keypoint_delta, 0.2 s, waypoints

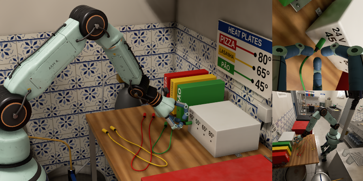R 186 752 1524, 71 69 16, 51 -35 -78, 18, tips 0 -18 132, 14 8 132, -15 8 133. Base. Camera 817, 0 37 93, 100 0 0

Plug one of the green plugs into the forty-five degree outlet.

R479482486480505528496503530t500500500i501500500m499500500 B499500500
